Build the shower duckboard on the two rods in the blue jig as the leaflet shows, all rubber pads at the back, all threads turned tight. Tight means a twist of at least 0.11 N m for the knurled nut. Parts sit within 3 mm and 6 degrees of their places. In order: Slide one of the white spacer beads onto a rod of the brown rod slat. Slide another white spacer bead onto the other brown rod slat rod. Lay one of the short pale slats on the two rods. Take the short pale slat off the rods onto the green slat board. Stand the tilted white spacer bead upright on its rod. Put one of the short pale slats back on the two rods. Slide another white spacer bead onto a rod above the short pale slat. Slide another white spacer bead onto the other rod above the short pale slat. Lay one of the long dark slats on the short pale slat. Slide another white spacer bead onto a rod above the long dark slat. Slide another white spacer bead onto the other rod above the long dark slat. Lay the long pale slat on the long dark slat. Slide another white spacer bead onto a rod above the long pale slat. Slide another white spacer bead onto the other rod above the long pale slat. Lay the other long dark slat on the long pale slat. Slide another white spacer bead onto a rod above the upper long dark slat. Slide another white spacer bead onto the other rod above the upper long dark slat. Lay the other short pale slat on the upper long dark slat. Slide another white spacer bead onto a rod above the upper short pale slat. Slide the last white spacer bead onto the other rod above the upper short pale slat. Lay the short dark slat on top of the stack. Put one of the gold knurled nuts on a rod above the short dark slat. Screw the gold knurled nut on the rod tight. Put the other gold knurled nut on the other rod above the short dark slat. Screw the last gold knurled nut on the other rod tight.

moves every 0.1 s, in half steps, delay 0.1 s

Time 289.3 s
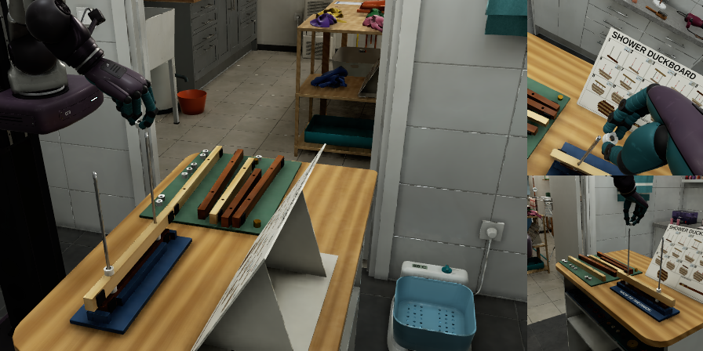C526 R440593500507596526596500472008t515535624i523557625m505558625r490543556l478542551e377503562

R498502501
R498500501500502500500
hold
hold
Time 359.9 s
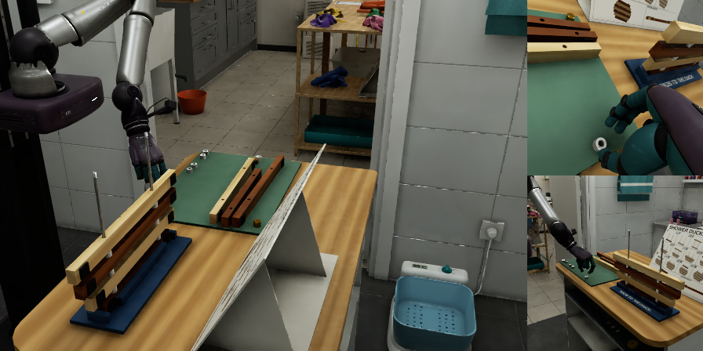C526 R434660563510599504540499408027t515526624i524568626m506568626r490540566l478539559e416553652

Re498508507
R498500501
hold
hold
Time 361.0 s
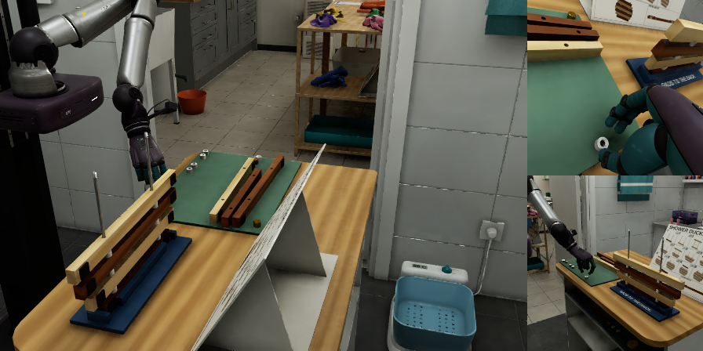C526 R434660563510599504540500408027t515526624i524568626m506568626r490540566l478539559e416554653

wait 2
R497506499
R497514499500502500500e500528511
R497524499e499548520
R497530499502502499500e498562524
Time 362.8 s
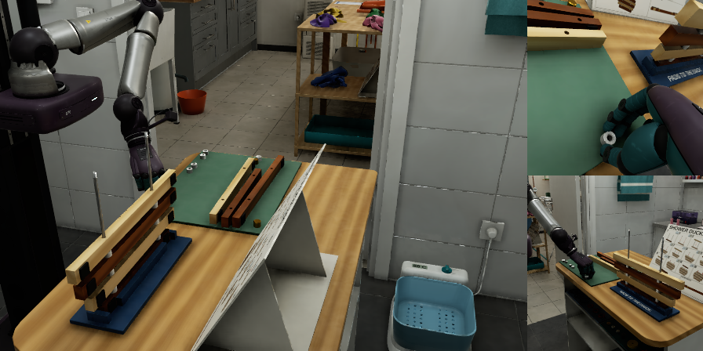C526 R434667562510599504539500408012t515532625i524559626m507560626r490540566l478539559e416568658

Rt501508497i499495498m500498498r500501498l501500499
Rt502513495i498493497m499496497r500500497l501500497
Rt502514495i498492497m499495497
Rt502513496i498491497r500500497
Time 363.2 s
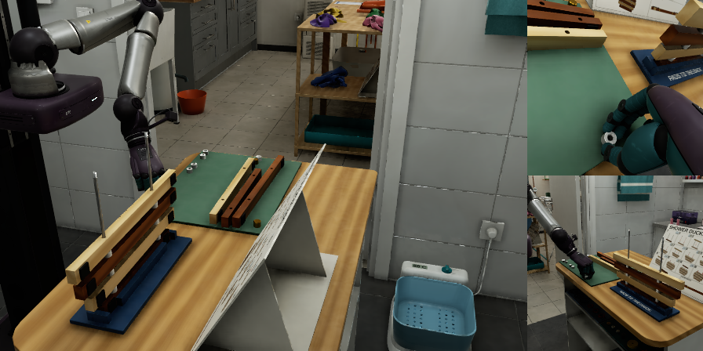C526 R434667563510599505539500408009t515535623i524558626m506559625r490540564l479539557e416568658

Rr500500497l501501498
Rm500495499l501501498
Rr500500497l500501498
hold
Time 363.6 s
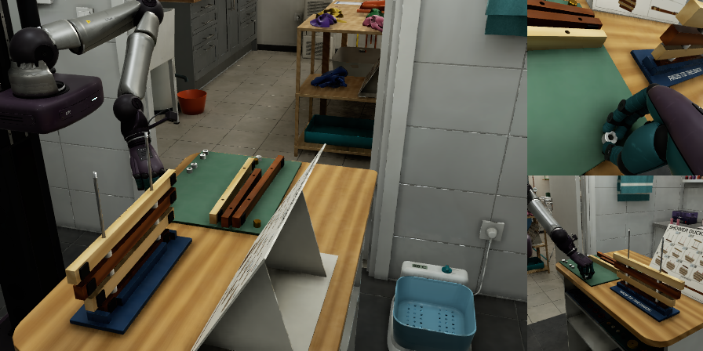C526 R434667562510599505539500408008t514535623i524558626m506558625r490540561l479540555e416568658

Rm500496498r500501497l500500498
R497498499
R497488499t503512496r500501498l500501498e493494509
R497472499e486484514
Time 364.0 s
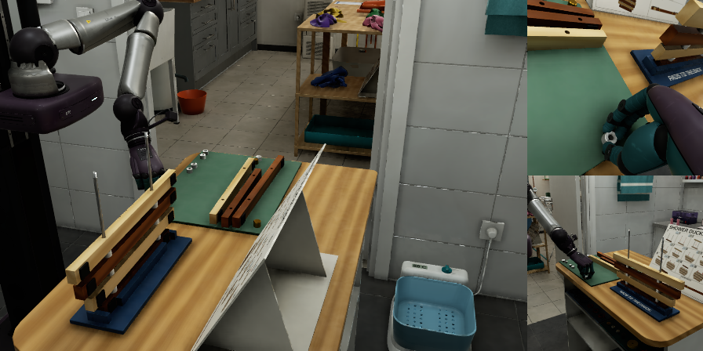C526 R434666562510599505539500408008t514535623i524558626m506558625r490541558l479541552e416568658

R497446499
R498426494r499501499l500501499
R495414474
R495412451501500497500
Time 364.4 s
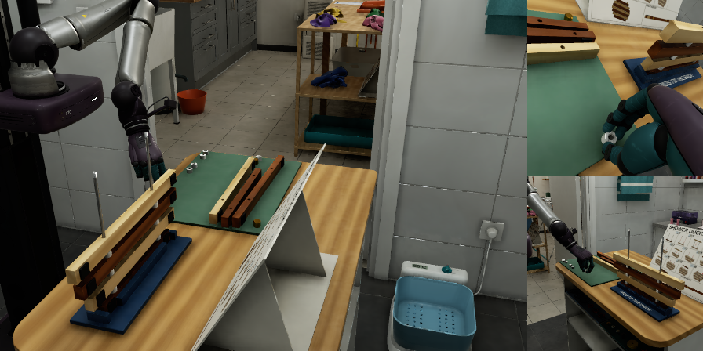C526 R434654561510599505539500408008t514535623i524558626m506558625r490542556l478542551e413555656

R490418422i498491496r500502499
R490426404500500496500
R487432392502500495500e551444389
R486434388e543440380
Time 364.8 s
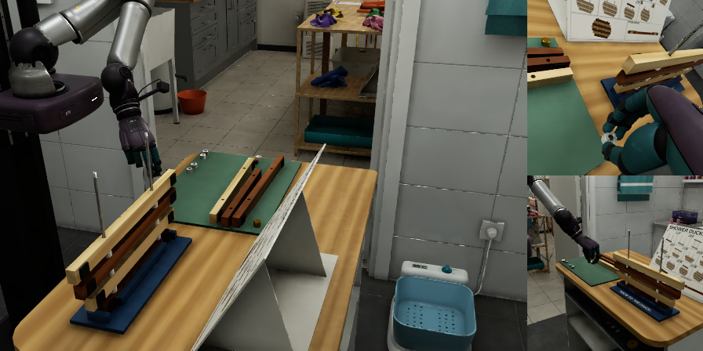C526 R433640546513599505539500408008t514535623i524558625m506558625r490543556l478542551e421544641

R486434388502500495500e532442379
R484434389500500496500
R484434389500500496500
R486434388500500496500
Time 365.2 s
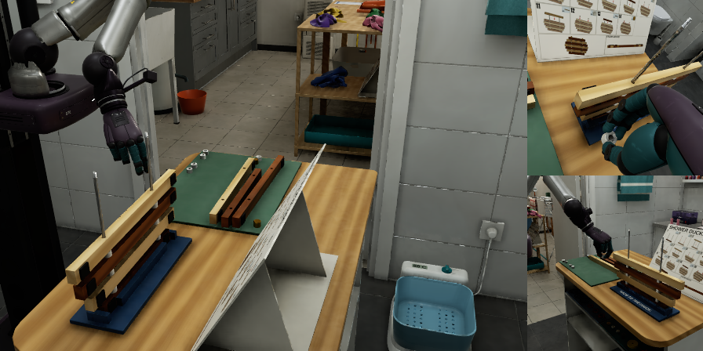C526 R431629525515599507539500408008t514535623i524558625m506558625r490543556l478542551e426534620

R486434388500500496500
R486434388500500496500e502478403
R487434390502500495500e501484406
R487436390e497490407
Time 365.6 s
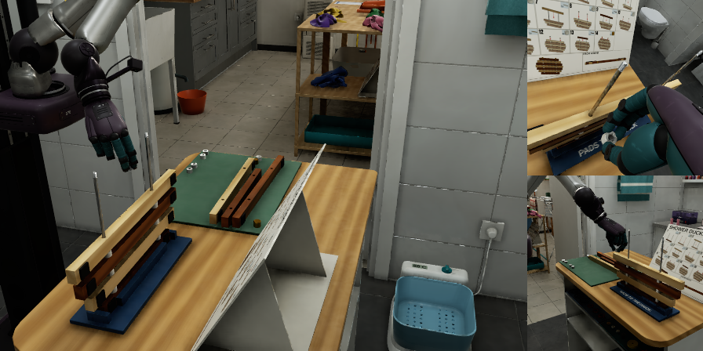C526 R429615502518598508540500408008t514535623i524558625m506558625r490543556l478542551e426530602

R487434390500502496500e494492408
R486434388500502496500e491496407
R487434390500500496500e489500406
R487436390500500496500e484504406
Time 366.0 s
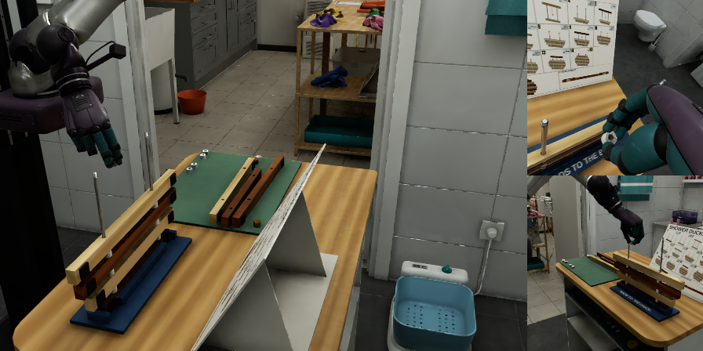C526 R427605485520598509539500408008t514535623i524558625m506558625r490543556l478542551e425528585

R485434390500500496500e482508406
R486436392500500496500e478512408
R488448404500500496500t504513496i498490497m500497499e479514414
R490466421500500496500e479516427
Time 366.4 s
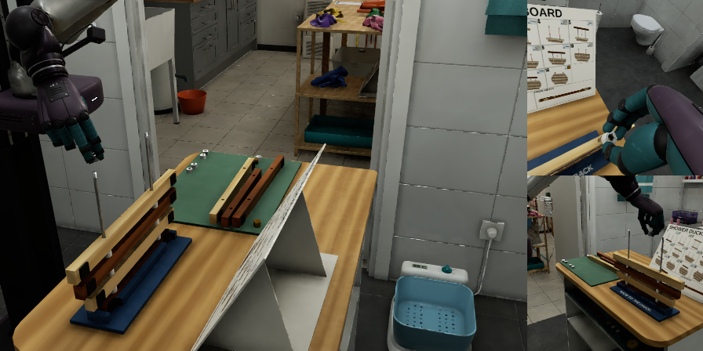C526 R425594465522597510540500408008t514535623i524558625m506558625r490543556l478542551e421530568

R493490447
R495506470
R498510488499502498500
hold
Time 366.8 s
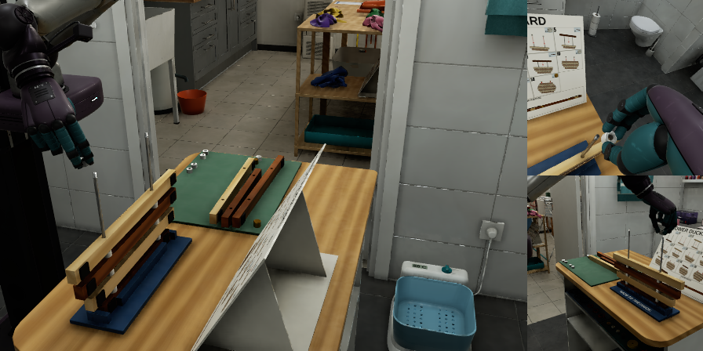C526 R425593457523597510540500408008t515535623i524558626m506558625r490543556l478542551e419533561

R498502501
hold
hold
hold
hold
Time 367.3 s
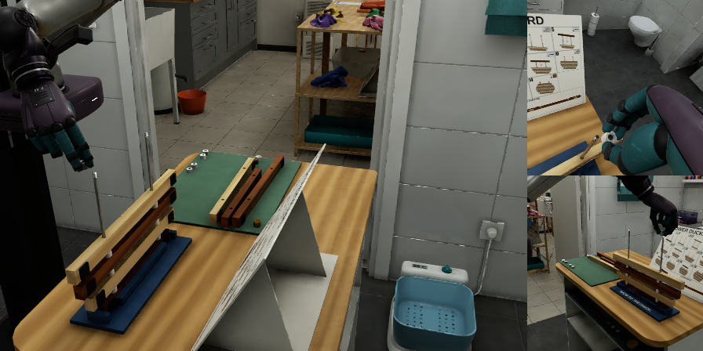C526 R424594457524597510539500408008t515535623i524558626m506558625r490543556l478542551e420533561

hold
R497498503
R498498505
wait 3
R510500505499498503500
R519502506t503512497i497489496
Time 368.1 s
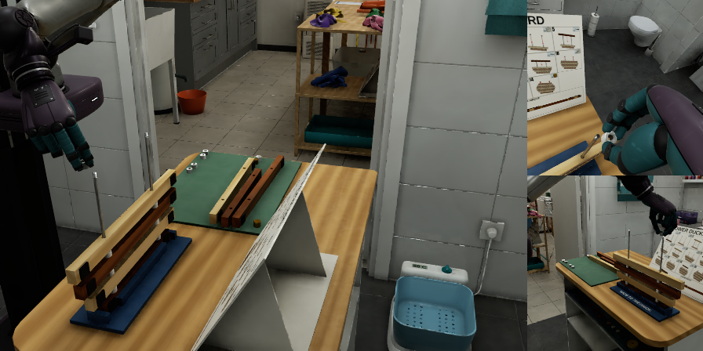C526 R425594458524597510539500408008t515535623i524558626m506558625r490543556l478542551e420533562

R520504508500500504500
R512506504
R503508503
R498512501
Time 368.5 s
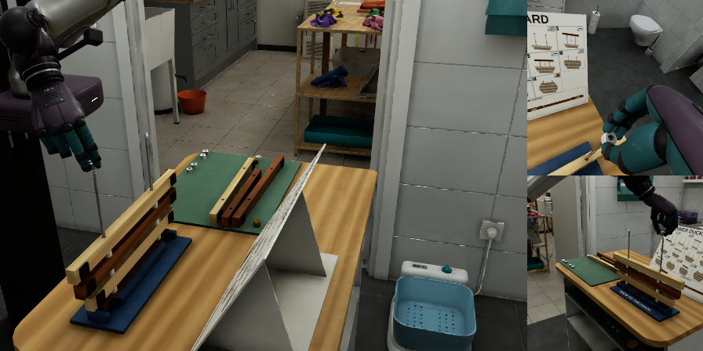C526 R428595458521597510539501408008t515534624i524558626m506558625r490543556l478542551e421534563

R498520501
R498530501
R499550503e512522493
R499570503e515530488
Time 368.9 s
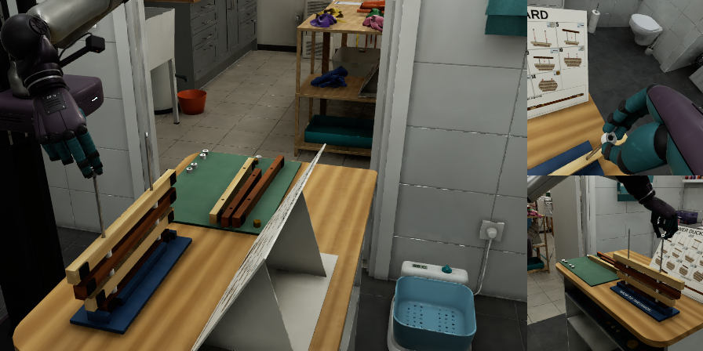C526 R428601458521597510539501408008t515534624i524558626m506558625r490543556l478542551e422535562

R499590503e516536486
R499600503e515540482
R497600503e514542480
R497592503e512542481
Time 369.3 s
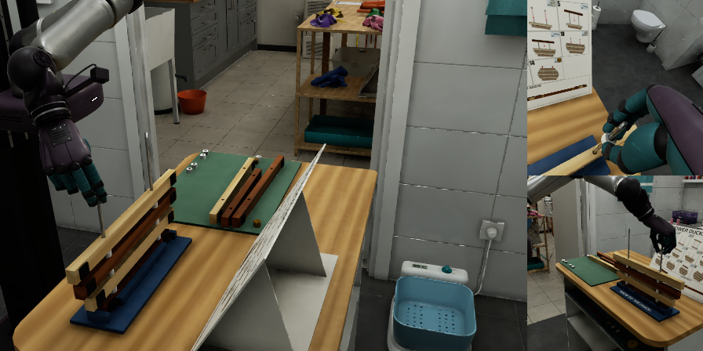C526 R428616458521597510539501408008t515535624i524558626m506558625r490543556l478542551e425542559

R497570503
R499546503
R499522503
hold
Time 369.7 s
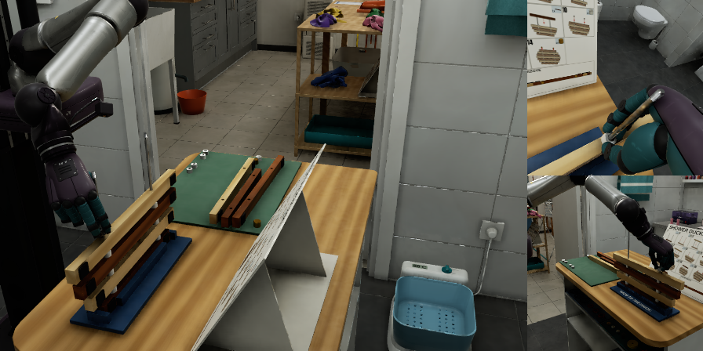C526 R428628458521597510539501408008t515535624i524558626m506558625r490543556l478542551e426547556

hold
hold
Rt502507498i499494498m500499500
Rt500499500i500499500m500499500
Rt500498500i500502500m500502500
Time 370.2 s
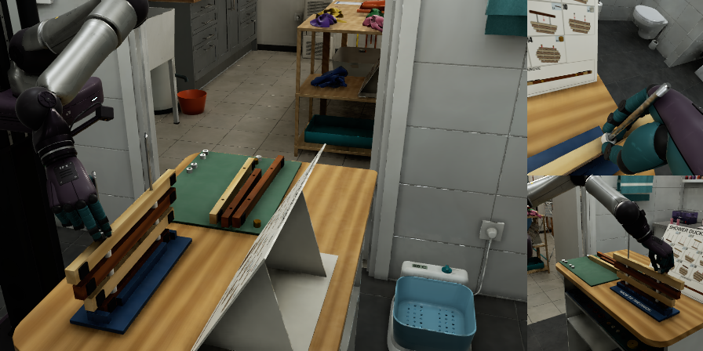C526 R428628458521597510539501408009t515534624i524558626m506558625r490543556l478542551e426547556

Rt500496500i500504500m500505500
Rt500492500i500511500m500510500r500499502l500499501
Rt500493500i500510499m500510500r500496504l501498505
Rt500496500i500506499m500509500r500499505l500498503
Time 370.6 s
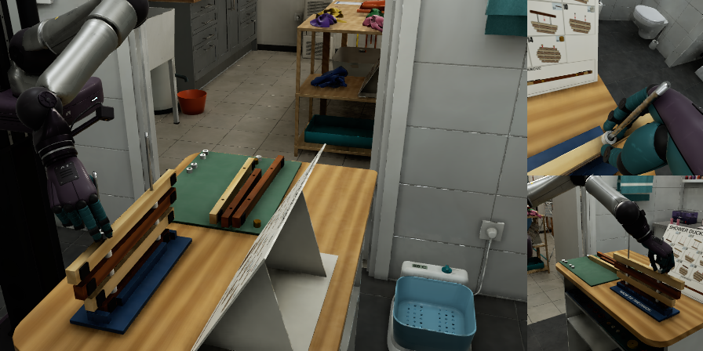C526 R428628458521597510539501408021t514528624i524566626m506564625r490543557l478542552e426547556

Ri500500499m501506500r500499503l501498505
R493494498m501504501r500501504l500499504
R483486496i500499500r500500504l501499504
R469476497m500498500
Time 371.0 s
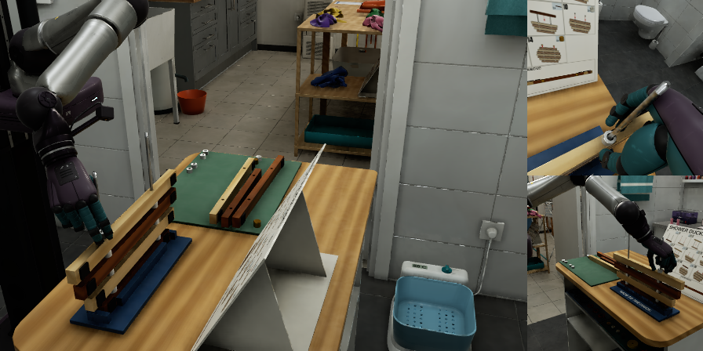C526 R427628458521597510539501408029t514526624i524568625m507572625r490541562l478539557e425547556

R456466503500498500500m500496500r500500502
R457466529498496501500r500500502l500500501e493470515
R469474567498496501500e506464545
R486482601498494501500r500499501e515458574
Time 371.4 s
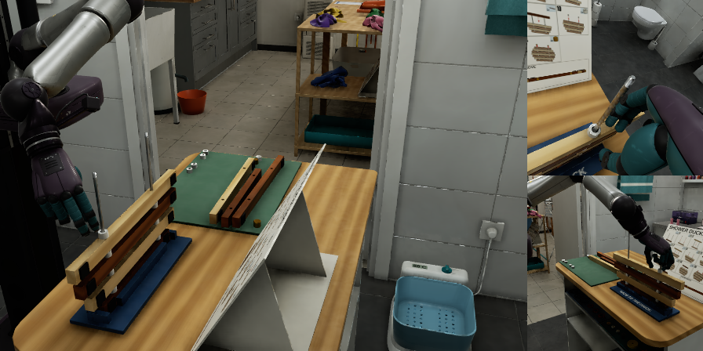C526 R420623460521597509540500408027t514526624i524568625m507568625r490541565l479539559e424541558

R495488624499494503500e515454591
R498494631499492503500e509454599
R501498634501492502500e504456603
R505502635501492502500e501462606
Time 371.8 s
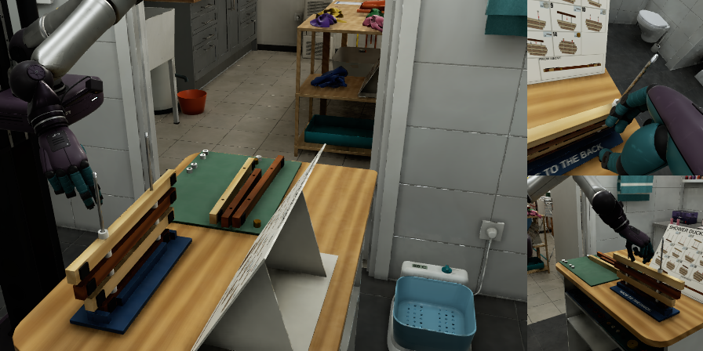C526 R420621485519598509544499410027t514526624i524568625m507568625r490540566l478539560e426533576

R510506635501492504500e496466610
R513512634500492504500e493472614
R519518632499492503500e489478615
R525522630499492503500e486486616
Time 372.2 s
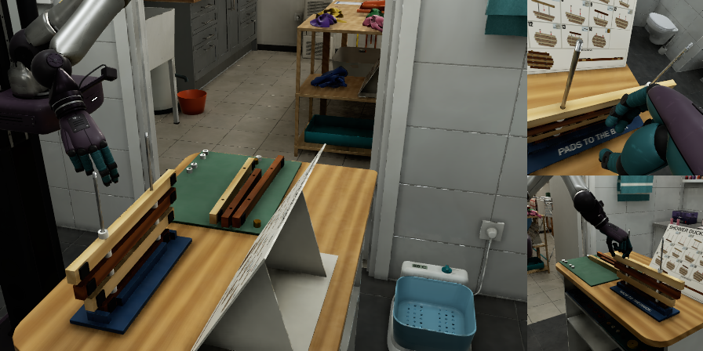C526 R422623509517598509548499413027t514526624i524568625m507568625r490540566l478539560e425527597

R528528628501490502500e483494615
R532530627501490502500e477502617
R532532625499492503500
R533532624499492503500
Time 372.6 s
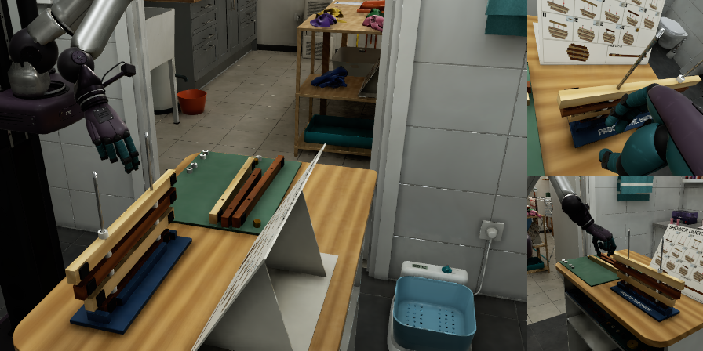C526 R427628530516598509553500415027t514526624i524568625m507568625r490540566l478539560e421527619

R533532624499492503500
R533532624501492502500
R533532622499494503500
R533534622499492503500
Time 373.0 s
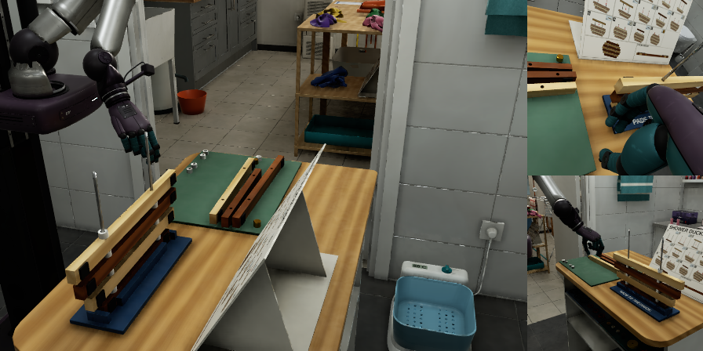C526 R434634553514599509557500418027t514526624i524568625m507568625r490540566l478539560e410529640

R533532624498492501500
R533532624500492500500
R533532622501492502500e419496558
R535532622499492503500e424492543
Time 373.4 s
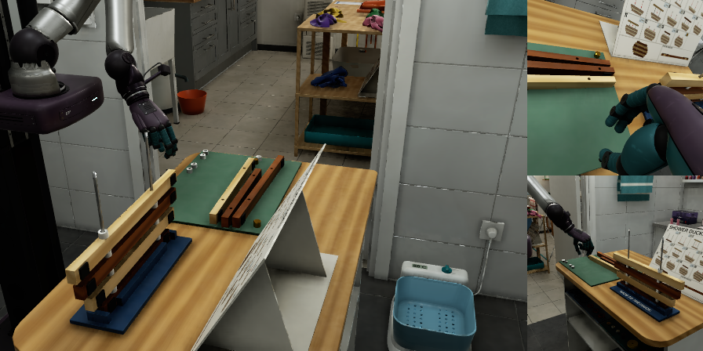C526 R440640576512599509560499420027t514526624i524568625m507568625r490540566l478539560e395531656

R535532623499492503500e432492534
R533532624499492503500e441498531
R533532624498492501500e454496519
R535532623498492501500e469494509
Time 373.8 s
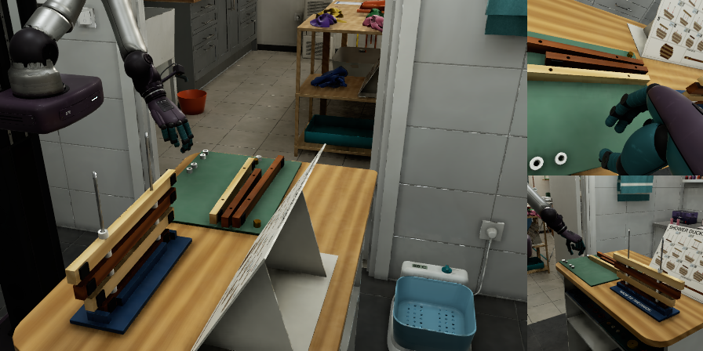C526 R446646599510599508564500423027t514526624i524568625m507568625r490540566l478539560e384531662

R535532623499492503500e485494501
R532536616499492503500e500502500
R528544603
R520548576500496500500
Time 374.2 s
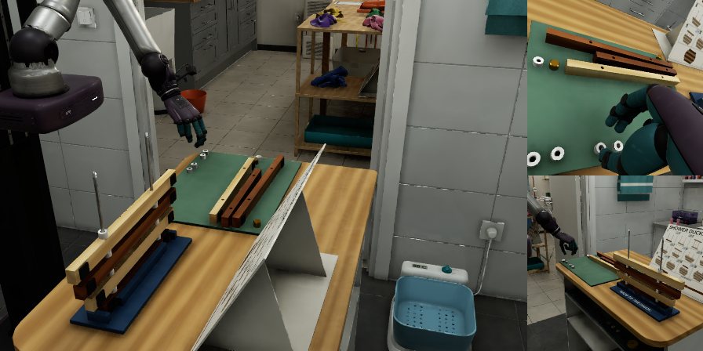C526 R452652621509599507568499426027t514526624i524568625m507568625r490540566l478539560e383531662

R512542543
R504530518
R500516504
hold
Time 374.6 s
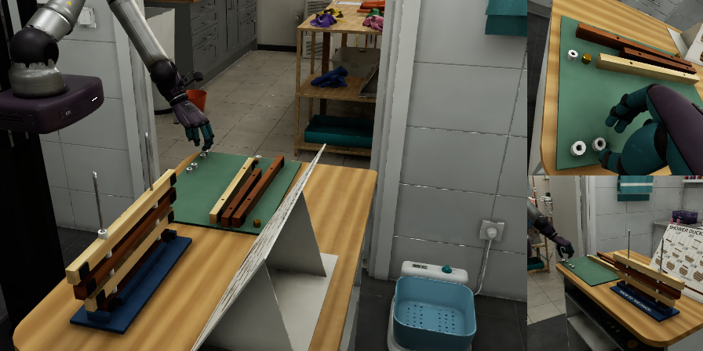C526 R455660629509599507569499427027t514526624i524568625m507568625r490540566l478539560e384537665

R498502501
hold
hold
hold
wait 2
